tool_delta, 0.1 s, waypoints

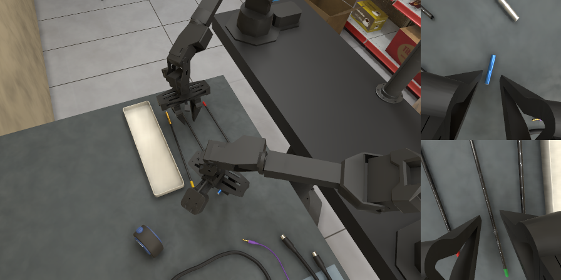R -36 706 536, 11 98 -18, -89 1 -46, 29. L 62 704 319, 16 98 11, 81 -7 -58, 27. Camera 737, 4 84 55, 100 -4 0

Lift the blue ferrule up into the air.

R495500511500500502500 L500494512500500500500
